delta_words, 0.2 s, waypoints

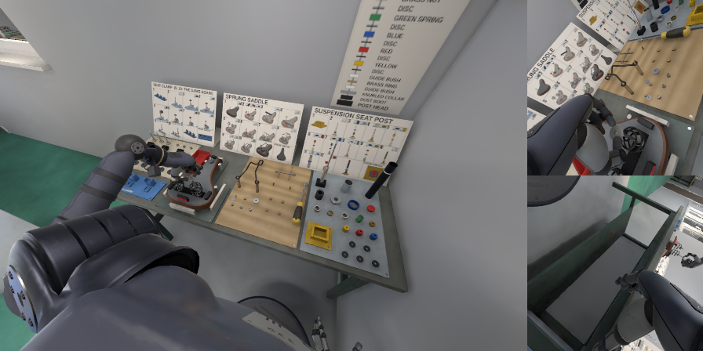R 233 746 -11, 52 30 80, -86 22 47, 96, tips 15 -12 123, 21 106 124, 4 106 125, -13 107 122, -28 104 102. L -275 510 433, 0 100 0, -78 0 -62, 9, tips 18 -29 107, 18 -62 108, 6 -45 63, -10 -42 56, -22 -42 51. Head 32 49. Camera 1448, 0 75 66, 100 0 0

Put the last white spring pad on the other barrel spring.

R right 0t500500500r500500500 L right 2 down 1 close 9t501491495i502511495m500500500r500500501l500500501
